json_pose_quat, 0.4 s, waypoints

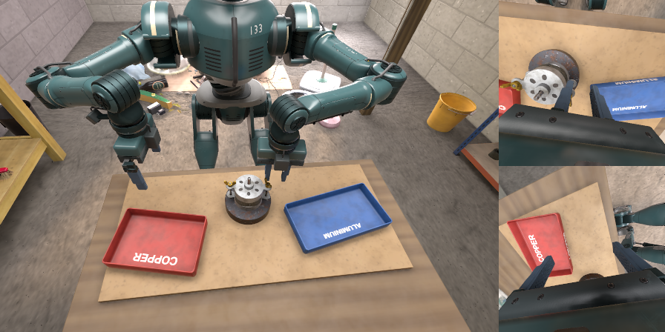R 433 -235 171, 0 -1 -100, -99 13 0, 110. L 458 85 127, 0 0 -100, 14 99 0, 32. Base. Camera 833 -47 633, -63 10 -77, 11 99 4
{"right": {"position": [0.433, -0.235, 0.171], "rotation": [0.003, 0.660, -0.751, 0.002], "gripper": 0.110}, "left": {"position": [0.458, 0.085, 0.127], "rotation": [0.002, -0.073, -0.997, 0.002], "gripper": 0.032}, "base": [0.000, 0.000, 0.000]}

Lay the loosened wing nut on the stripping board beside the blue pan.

{"right": {"position": [0.433, -0.235, 0.172]}, "left": {"position": [0.476, 0.067, 0.127], "rotation": [0.003, -0.072, -0.997, 0.002]}}
